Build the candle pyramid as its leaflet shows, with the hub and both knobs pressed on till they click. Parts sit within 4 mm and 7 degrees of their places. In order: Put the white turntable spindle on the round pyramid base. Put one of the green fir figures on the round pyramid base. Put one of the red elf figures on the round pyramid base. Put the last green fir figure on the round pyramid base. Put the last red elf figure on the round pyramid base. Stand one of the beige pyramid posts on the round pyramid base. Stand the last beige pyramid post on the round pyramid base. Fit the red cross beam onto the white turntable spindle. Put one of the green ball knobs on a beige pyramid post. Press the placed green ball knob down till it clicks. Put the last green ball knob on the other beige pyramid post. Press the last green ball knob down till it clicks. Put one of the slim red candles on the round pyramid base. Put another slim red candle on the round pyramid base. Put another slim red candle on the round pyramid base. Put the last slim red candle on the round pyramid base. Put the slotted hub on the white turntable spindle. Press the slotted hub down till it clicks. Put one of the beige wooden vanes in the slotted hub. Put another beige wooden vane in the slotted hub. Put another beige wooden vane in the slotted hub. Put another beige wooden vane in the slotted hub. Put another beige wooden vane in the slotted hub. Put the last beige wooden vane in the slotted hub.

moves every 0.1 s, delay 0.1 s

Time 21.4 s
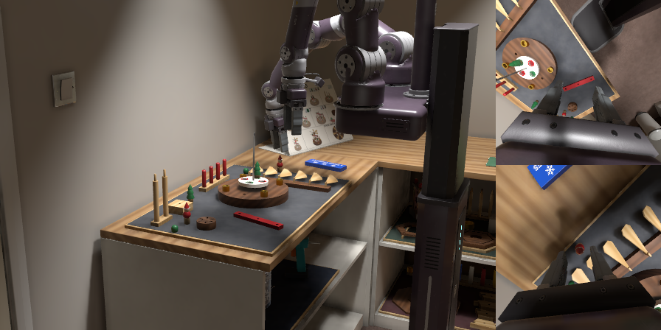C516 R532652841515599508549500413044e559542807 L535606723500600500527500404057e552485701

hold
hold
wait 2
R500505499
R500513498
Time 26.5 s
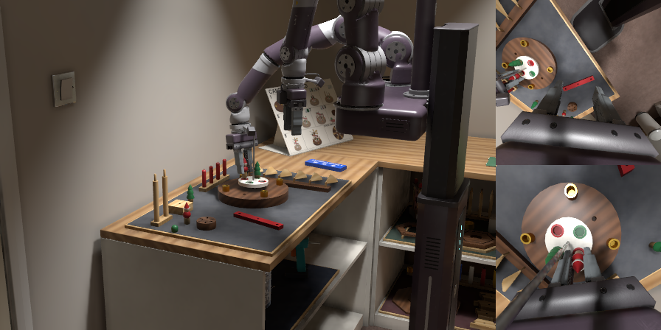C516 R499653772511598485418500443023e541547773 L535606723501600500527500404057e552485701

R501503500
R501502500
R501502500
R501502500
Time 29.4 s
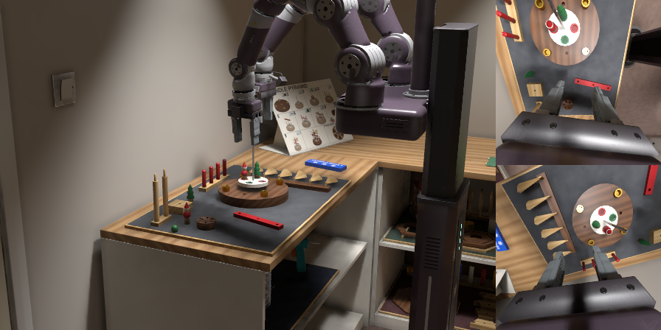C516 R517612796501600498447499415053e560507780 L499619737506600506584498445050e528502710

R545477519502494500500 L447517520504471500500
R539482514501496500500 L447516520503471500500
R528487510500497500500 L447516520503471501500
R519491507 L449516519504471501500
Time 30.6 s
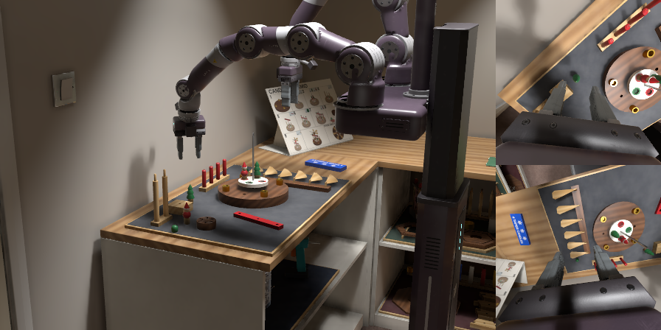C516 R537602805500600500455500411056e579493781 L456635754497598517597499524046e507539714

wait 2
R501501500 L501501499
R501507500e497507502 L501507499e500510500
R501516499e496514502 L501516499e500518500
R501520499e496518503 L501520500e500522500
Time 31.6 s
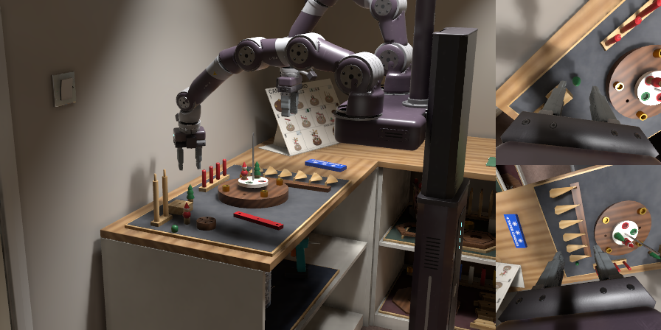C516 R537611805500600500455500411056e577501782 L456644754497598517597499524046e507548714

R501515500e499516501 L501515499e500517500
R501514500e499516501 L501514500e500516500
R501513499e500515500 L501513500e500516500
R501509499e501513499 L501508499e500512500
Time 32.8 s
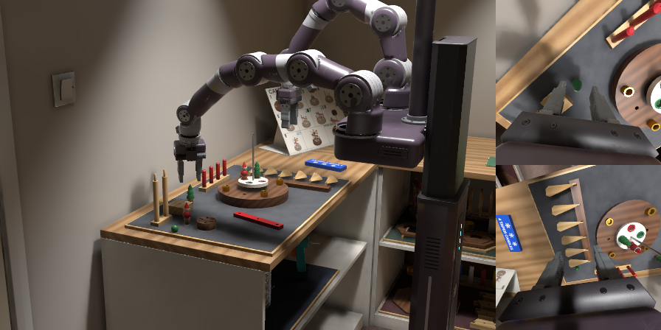C516 R537620805500600500455500411056e578511782 L456654754497598517597499524046e507559714

L501523499499500501500
L501524499
L501522500
L501516500
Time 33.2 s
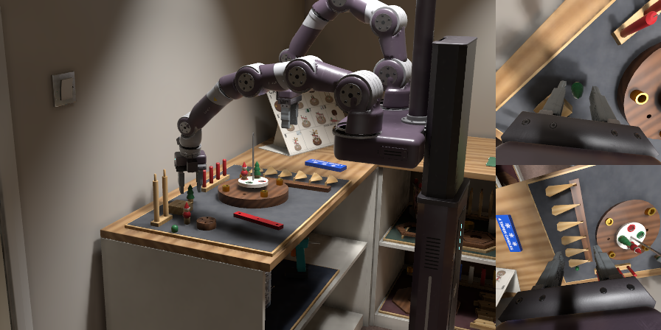C516 R537620805500600500455500411056e578511782 L456664754497599516597499524046e507567715

L501510500
L500504499
L501501499
hold
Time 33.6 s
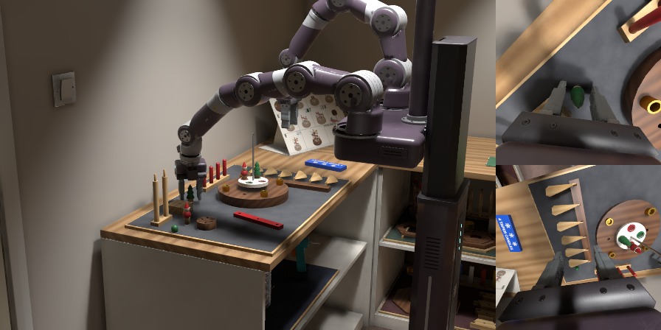C516 R537621805500600500455500411056e578511782 L456670754497599516597499524046e507573715

L501499500501500500460
L501499499501500500460
L501499499500500500471
hold
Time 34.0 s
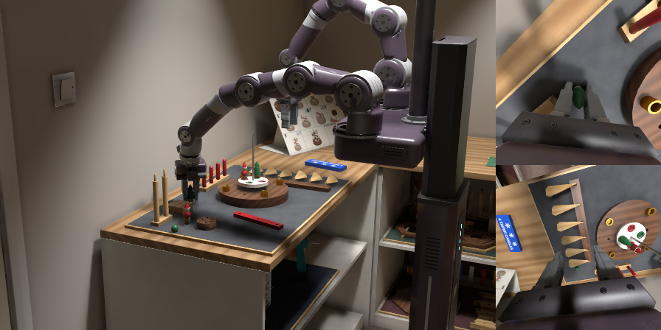C516 R538621805500600500455500411056e578511782 L456670754496598517597499524024e507573715

hold
hold
L501490499
L504481500
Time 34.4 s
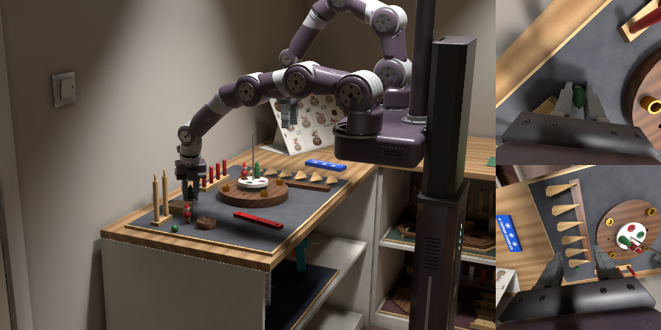C516 R537621805500600500455500411056e578511782 L456670754497599517597499524024e507573715

L518475503500502500500
L534472507500504500500
L547473510500505499500
L556477512500505499500
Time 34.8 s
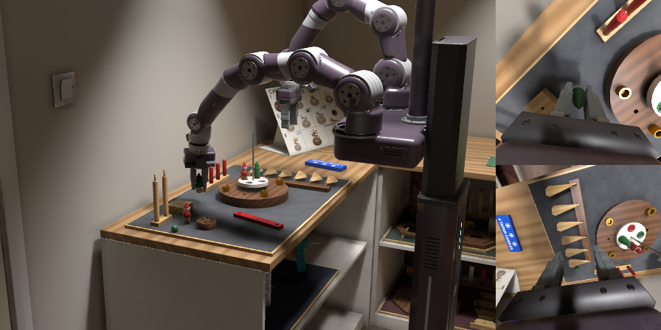C516 R537621805500600500455500411056e578511782 L465659756496598517598500520024e510558716

L559480513500506499500
L559481513499506499500
L556483512499506499500
L552486511500505499500
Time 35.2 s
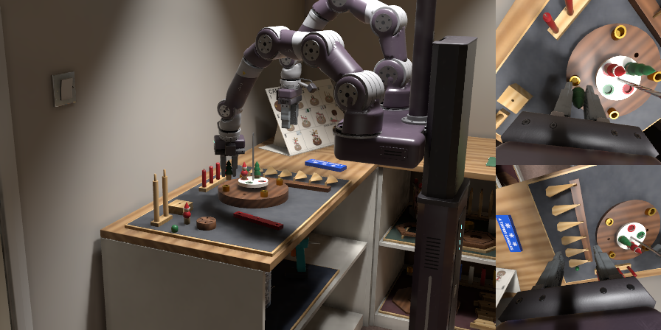C516 R538621805500600500455500411056e578511782 L490650761497599517599501512024e521540721

L538499508500504499500
L522511504
L510514501500501499500
L503509500
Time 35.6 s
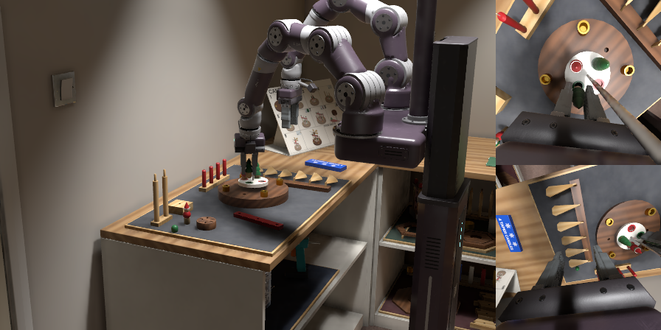C516 R538621805500600500455500411056e578512782 L504652764499599517600500508024e529536725

L501504500
L501501499
L501500499
hold
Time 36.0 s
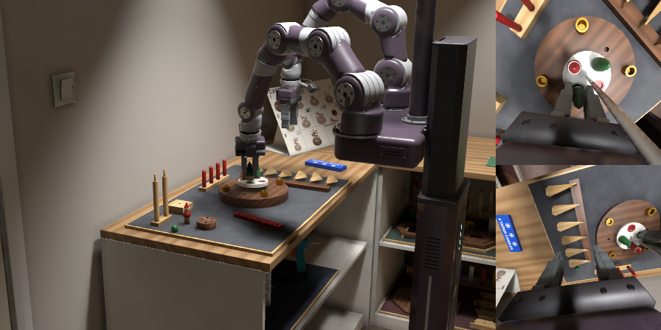C516 R538621805500600500455500411056e578511782 L504654764499599517600500507024e529538726

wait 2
L500500499
L500501499
L500502499
L500502500
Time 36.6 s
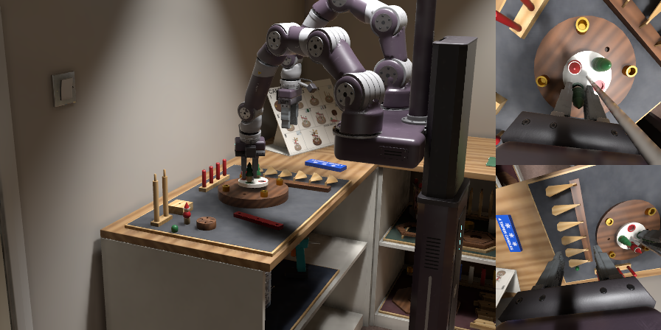C516 R538621805500600500455500411056e578511782 L504654764499599517600500507024e529539726

L500502499
L501502499
L501502499
L501502499
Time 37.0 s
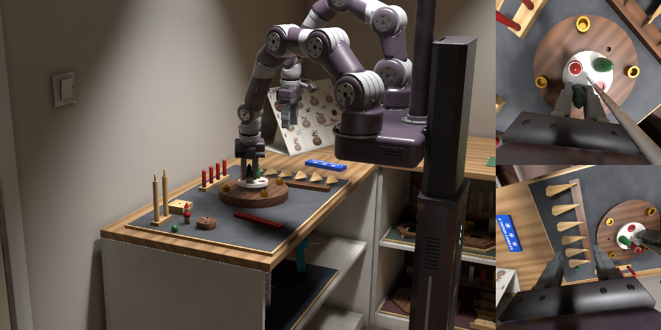C516 R538621805500600500455500411056e578511782 L503655764499599517600500507024e529540726

L500503499
L500503499
L501502499
hold
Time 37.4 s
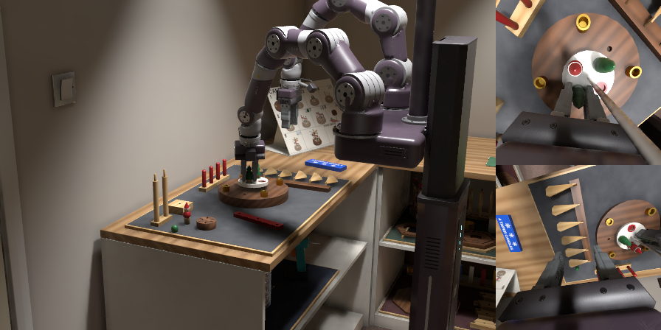C516 R538621805500600500455500411056e578511782 L503657764499599517600500507024e528541727

hold
hold
hold
R495498502500496500500 L500499500500500500511
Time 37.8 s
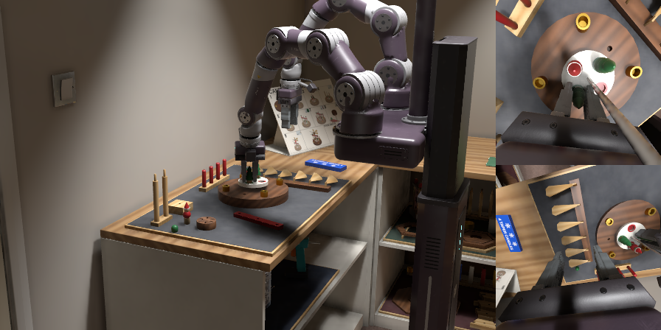C516 R538621805500600500455500411056e578511782 L504657764499599517600500507024e528541727

R488498507500491500500 L500498500
R477499513500484500500 L500491499
R469500518500478500500 L500481499
R468500518500477500500 L500465499
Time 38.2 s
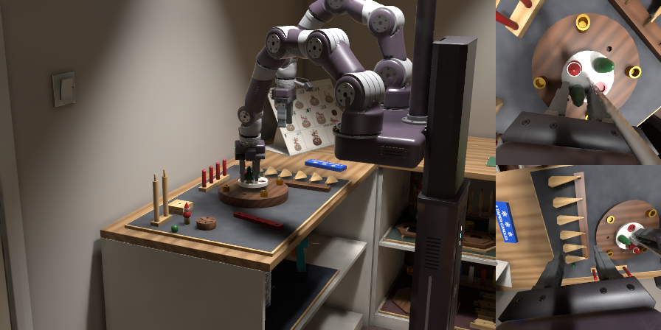C516 R532620809500600500467500405056e575514784 L504656764499599517600500507035e528540727

R472500516500479500500 L498455495499502500500
R480499511500484501500 L487465479493508500500
R487499507501490501500 L474483461486515500503
R493499503501495501500 L464497450481520501500
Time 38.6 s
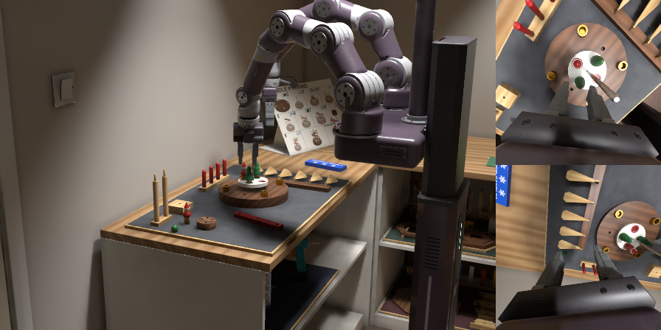C516 R520621816501600499497499400056e567520789 L501641761499599513600500502035e530529722

L459504446479521502503
L458506447480521504500
L459506447480522507500
L458505447480522509500
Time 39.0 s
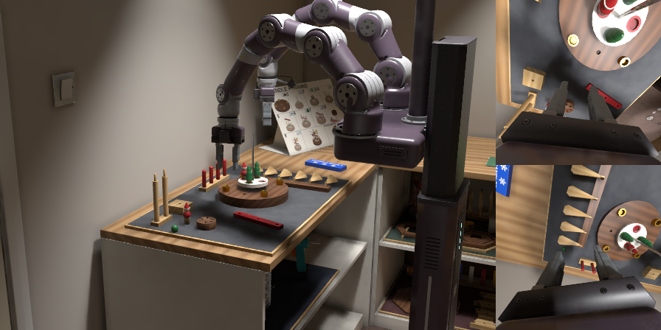C516 R518621817500600500502500400056e566521789 L484641740497599486596499472039e522532718

L457505447481522510504
L457505449482521511500
L459505452484521512500
L466510462487518511500
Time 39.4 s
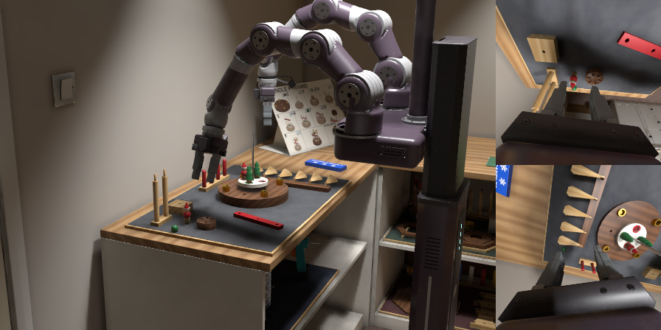C516 R518621817500600500502500400056e566521789 L466644718476591465582500443043e516538714

L476515473491513509500
L487516485495507506500
L495515494
L500509498
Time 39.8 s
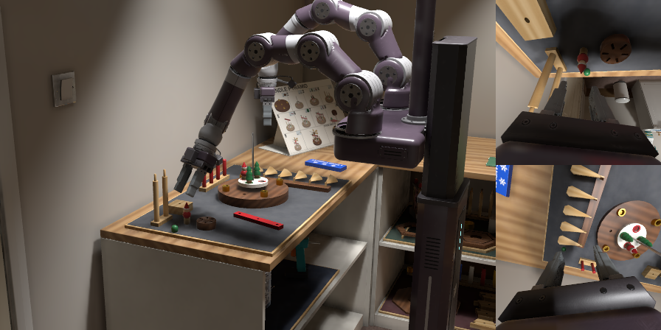C516 R518621817500600500502500400056e566521789 L454650706458582460570500428043e513545710

hold
hold
L501509499499500500500
L501519499
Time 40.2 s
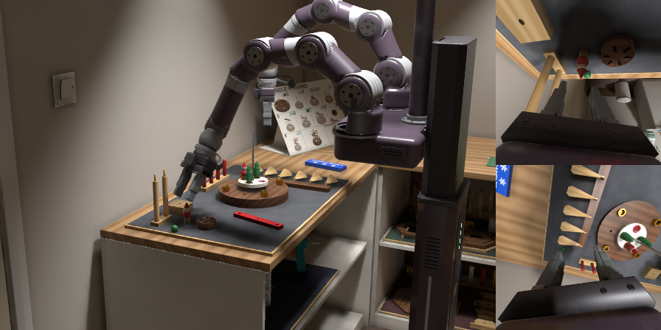C516 R518621817500600500502500400056e566521789 L454652706458581460569500428043e513547710

L501526500499500500500
L501528500
L501524499
L501516499
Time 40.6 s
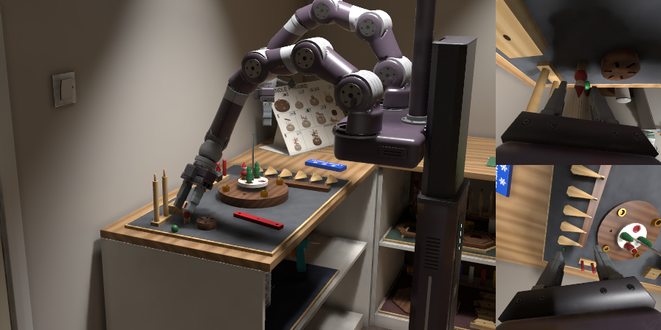C516 R518621817500600500502500400056e566521789 L454663706458581458569499428043e511557711

L501508500
hold
hold
L501499499500500501460
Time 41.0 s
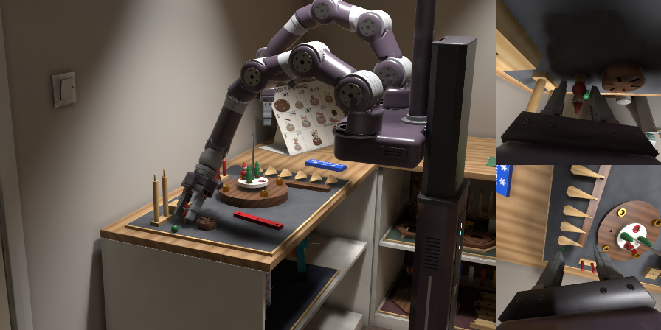C516 R518621817500600500502500400056e566521789 L454667706458581458569499428043e511562712

L501499499500500501460
L500499500500500500460
hold
hold
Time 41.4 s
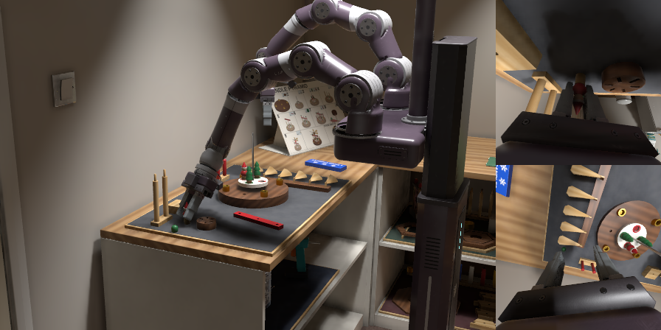C516 R518621817500600500501500400056e566521789 L454667706457580458569499428022e511562712

hold
L501490499
L503481500
L513472507500503500500
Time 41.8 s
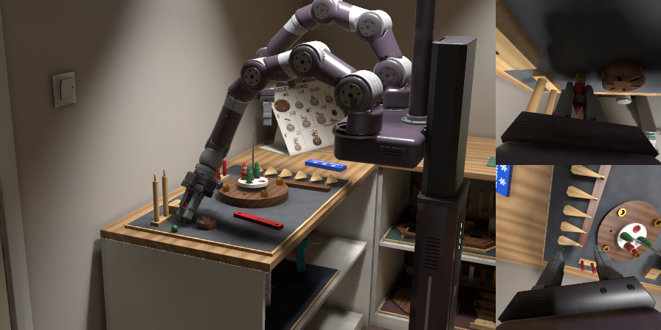C516 R518621817500600500501500400056e566521789 L454666706457580458569499428022e511561712

L525468515500507500500
L538473523500511500500
L547482529500513500500
L551486532500514499500
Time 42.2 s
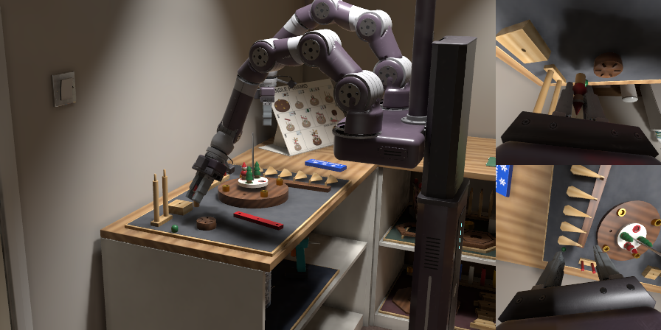C516 R518621817500600500501500400056e566521789 L464654712453580463562500421022e519547714

L551487532500515499500
L551487531500515499500
L551487531500515499500
L551487531500515500500
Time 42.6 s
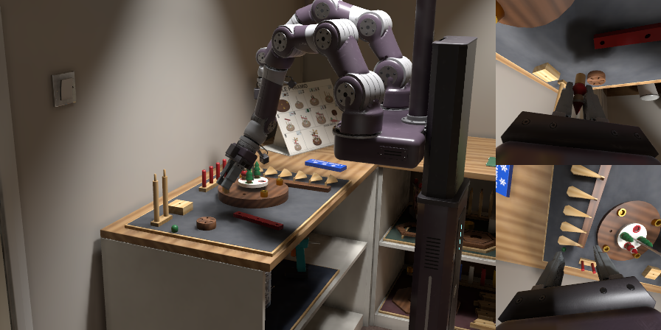C516 R518621817500600500501500400056e566521789 L485648726446580474543500410022e535538720

L551487532500515500500
L551486533500515499500
L548487534500514499500
L532489542500512499500
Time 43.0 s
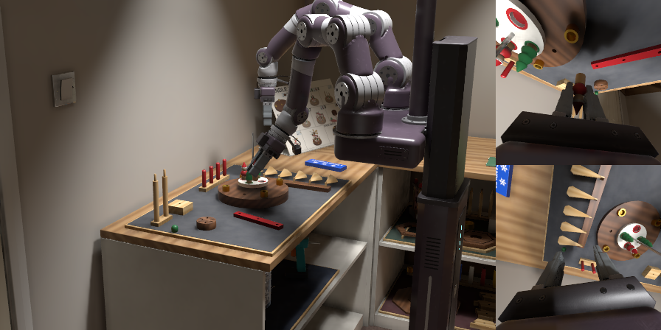C516 R518621817500600500502500400056e566521789 L507642740441580487522500402022e552531724

L514493551500509499500
L496504550500505499500
L485514543
L486521527
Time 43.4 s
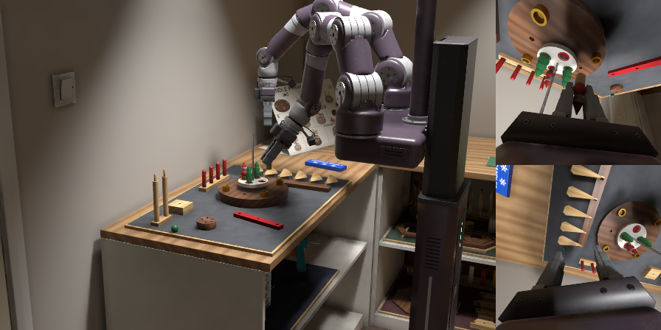C516 R518621817500600500502500400056e566521789 L515640759441580494509499400022e558533732

L493524512
L499518503
L501510500
L501505499
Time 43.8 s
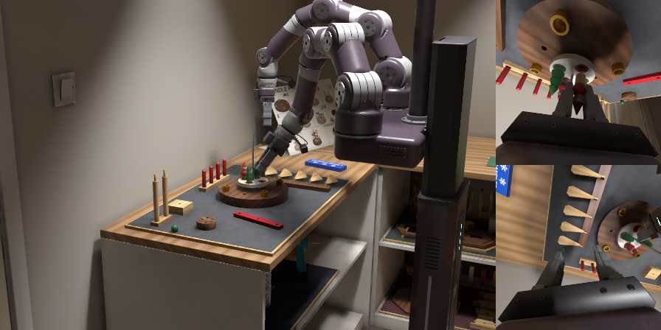C516 R518621817500600500502500400056e566521789 L511649767441581494509499400022e555542737

L500502499
hold
hold
hold
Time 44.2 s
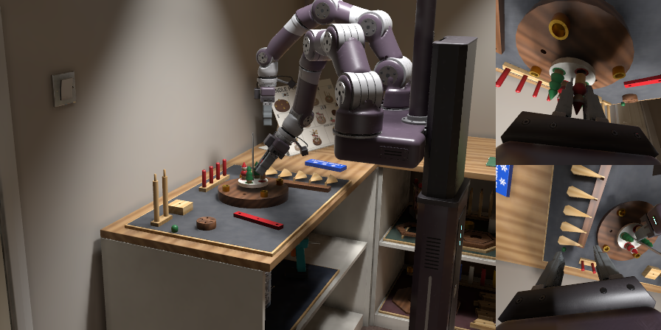C516 R518621817500600500501500400056e566521789 L511651767441581495508500400022e555544738

hold
L500500499
L499501499
L499502498
L499502498
L500503498
